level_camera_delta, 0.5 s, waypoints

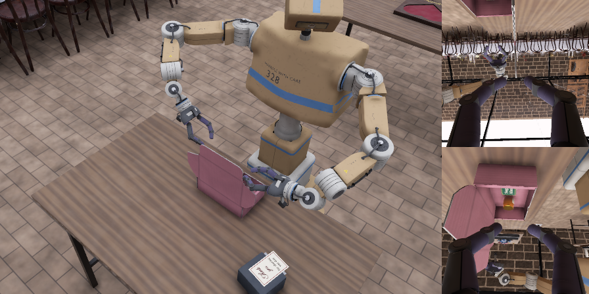R -25 1096 1142, 56 69 -46, 63 1 77, 39, tips 0 -29 145, 0 27 146. L 134 1009 884, -75 24 61, -63 0 -77, 26, tips 0 21 146, 0 -21 147. Base. Camera 1282, 2 71 71, 100 -3 0

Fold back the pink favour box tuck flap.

R461431450472500464490t500506500i500493500 L500500500500500500501t500500500i500500500 B500500499
